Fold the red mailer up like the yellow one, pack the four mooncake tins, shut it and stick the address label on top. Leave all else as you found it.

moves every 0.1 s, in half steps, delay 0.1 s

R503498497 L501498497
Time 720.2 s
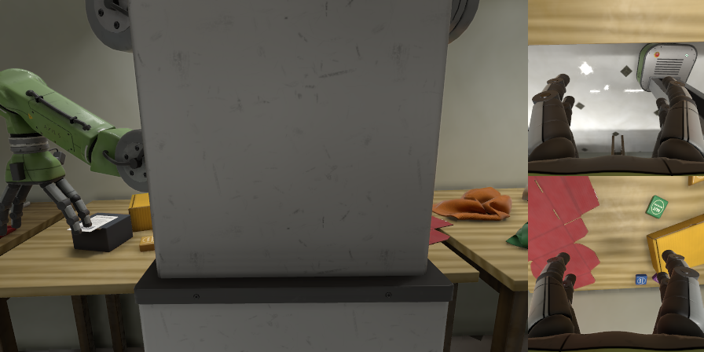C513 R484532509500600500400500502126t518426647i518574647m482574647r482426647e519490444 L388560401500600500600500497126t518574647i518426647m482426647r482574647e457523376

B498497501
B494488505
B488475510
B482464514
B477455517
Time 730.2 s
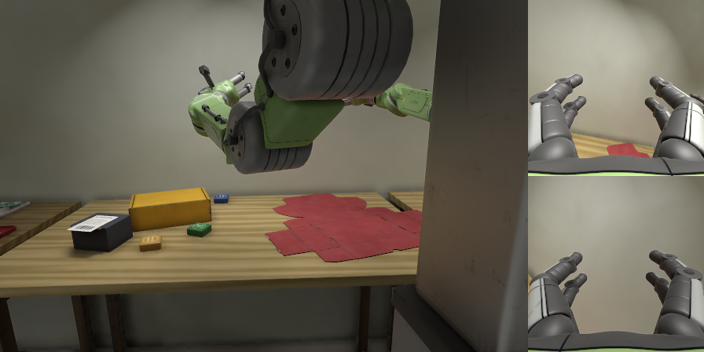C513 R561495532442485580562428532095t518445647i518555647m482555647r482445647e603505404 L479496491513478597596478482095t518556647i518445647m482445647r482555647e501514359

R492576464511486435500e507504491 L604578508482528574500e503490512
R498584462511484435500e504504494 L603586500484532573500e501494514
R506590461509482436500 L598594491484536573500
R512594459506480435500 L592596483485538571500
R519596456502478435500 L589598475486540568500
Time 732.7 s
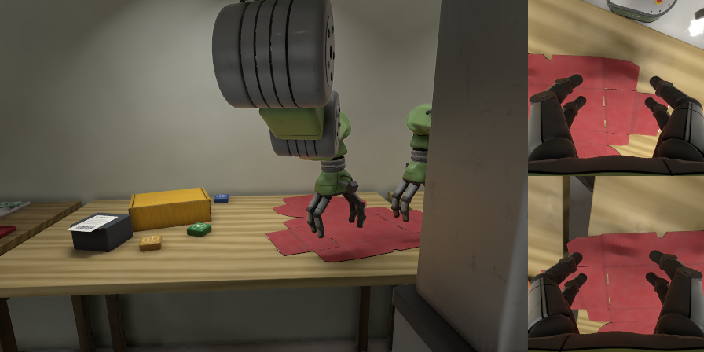C513 R606582464500600500405500469095t518445647i518555647m482555647r482445647e606511387 L545582444509600503406510469095t518556647i518445647m482445647r482555647e515511369

R499496496 L500498496
R498496494
R499498496500498500500
hold
hold
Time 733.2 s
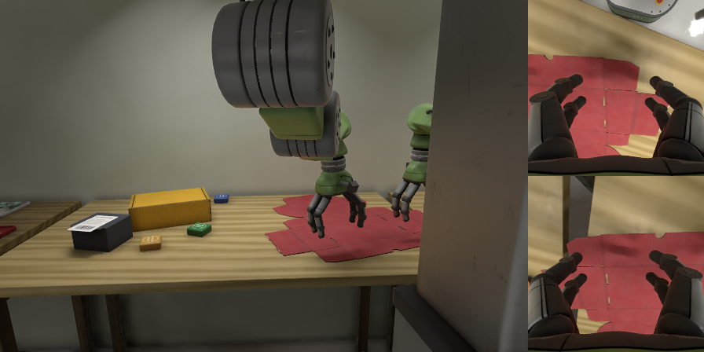C513 R606581464500600500405500468095t518445647i518555647m482555647r482445647e606511387 L545581444510599503406510469095t518556647i518445647m482445647r482555647e515511369

R497536499e499502509 L520534507499500507500
R494572502e498510516 L539566517496500512500e516508524
R495576504499502498500e498508512 L538572519496502512500e537502554
R495560504 L530562516496500510500
R498544501 L518546508
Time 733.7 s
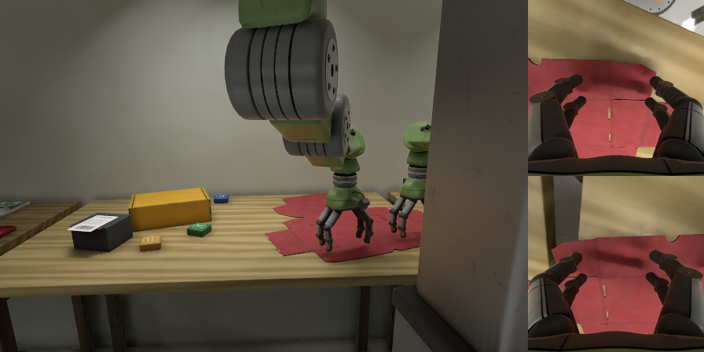C513 R605596465500600499405500469095t518445647i518555647m482555647r482445647e605513391 L552596448501600500405501469095t518556647i518445647m482445647r482555647e522512379

R499526496 L506530500
R498510494 L500512496
L497510493
Li500499500
hold
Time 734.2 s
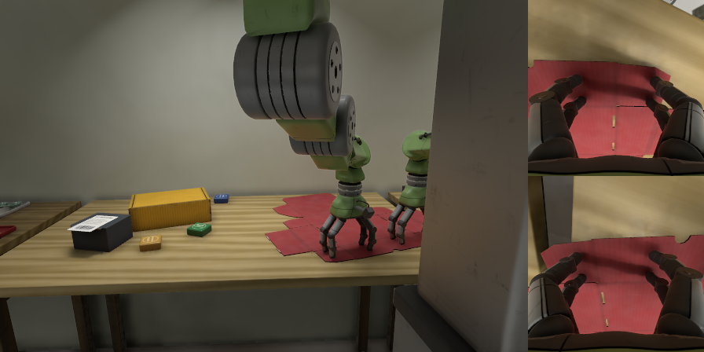C513 R605599465500600500405500469094t518445647i518555646m482555646r482444646e605513392 L553599448500600501405501468095t518556647i518445646m482445646r482556646e523513381

R497510493 L496510495r500499501
R487510488 L484510491498502501500
R475510480499502498500i500502501 L471510488498504501500m500499500
R466510473499506498500r500502501 L461510483500506500500r500500501
R460510469499506498500i500505501m500502501 L452510482499506498500
R452510465499506498500i500508500m500501500 L444510479497508499500i500502501m500501500r500505500
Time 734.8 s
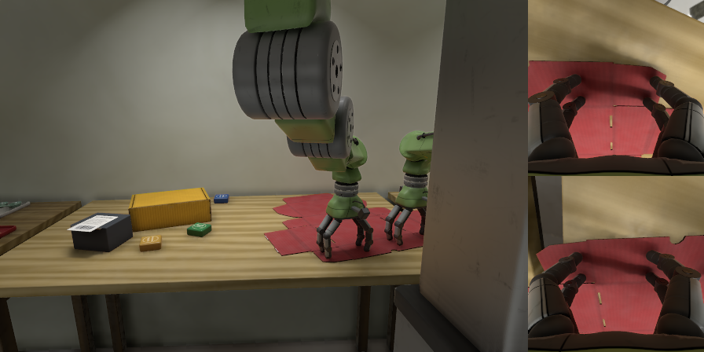C513 R599599462499600500404499472090t518445647i518551647m482556647r482443647e603514388 L547599446500600501404500472097t518555647i518443646m482444646r482550647e520514377

R449510464499508498500i500508500r500503500 L442510478497508499500r500507500
R447510463499508498500i500509500m500499500e487514467 L442510478499508498500r500509500e484506483
R446510461499508498500i500509500e487510468 L439510477499508498500r500509500e475510469
R445510459499508498500i500509500e488504470 L438510475499508498500i500503500r500509500e476514467
R445510459499510498500 L438510475497508499500r500509500e477512470
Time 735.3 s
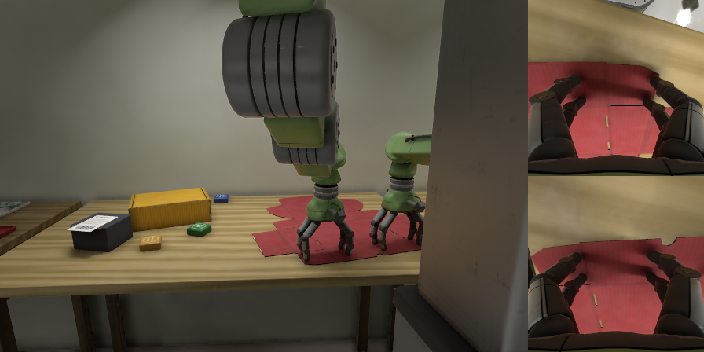C513 R587599454500600500402500479093t518445647i518554647m482556647r482445646e600515381 L534599443500600501402500479097t518556647i518443647m482444646r482552647e514516369

R446510461499510498500i500508499 L440510479497508499500r500504499
R448510462499508498500 L444508479499508503500i500504501r500498500
R452510465499506498500r500502501 L449508479499508503500i500505501m500501501r500496500
R459510467499506498500i500499500 L454508482499506503500i500506501
R465510471499506498500i500495500m500502500 L461506483500506504500i500507501m500502501
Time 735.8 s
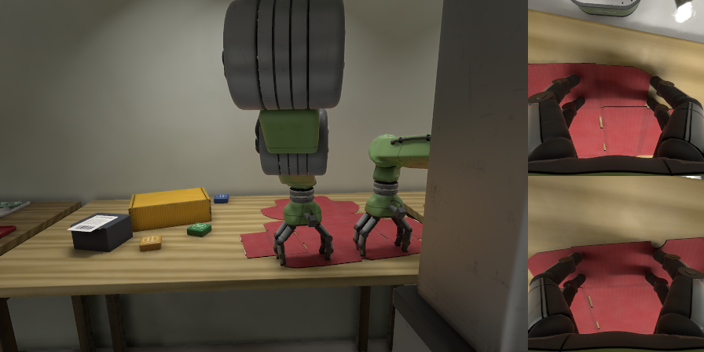C513 R573599446499600501401500486101t518445647i518562646m482554647r482442646e598515376 L520599438502600501401502486098t518556646i518442646m482443646r482556647e509518363

R471510475m500503500r500505501 L468508485i500506501m500504501r500498500
R483510483497502499500i500496500m500504500 L478508489497502503500t500496501i500510502m500509501r500493501
R494510490m500505500r500506501 L489508494497502503500t500492501i500515502m500515501r500487501
Ri500497501 Lt500494501i500512502m500512501r500491501
Rm500506500 Lt500503499i500502500m500499500r500503499
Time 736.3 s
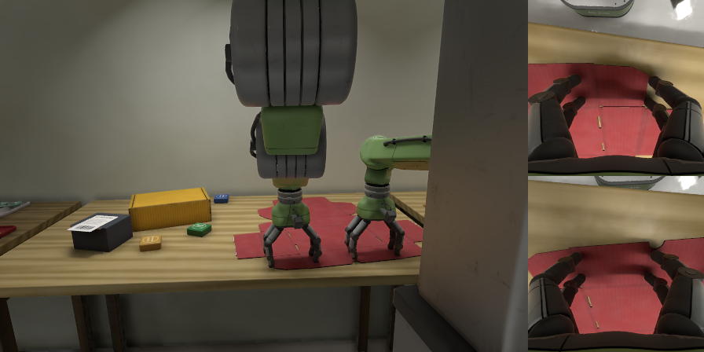C513 R568599443500600501401500489097t518444647i518557646m482553646r482442646e597515375 L515599437502600501401502489090t518551647i518445647m482449647r482550647e508518362

R497510493i500497501r500507501 L495510493t500506499r500506499
R490510491m500505500 L488510492t500506499m500494500r500507499
R481510490m500502500 L479508491t500502500i500501500r500504500
R474510489m500498500r500507501 L472508490m500497500r500501500
R469510487i500505501 L468508489t500499500r500499500
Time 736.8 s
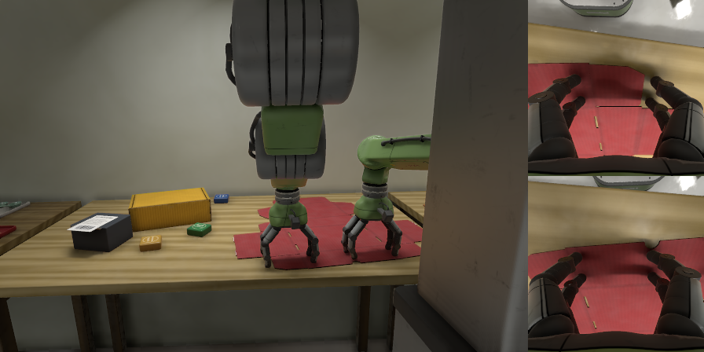C513 R566599443499600500401500489088t518445647i518548647m482559647r482444647e596515376 L512599436502600501401502488099t518556646i518441646m482441646r482556646e508518361

R470510488i500508501m500497500 L468506489i500505501m500503500
R473512491i500510500 L472506490i500506501m500504501
R484512491i500513500 L483506494i500507501m500505501
R493512492i500515499 Li500507501m500506501
Ri500515499 Lm500507501
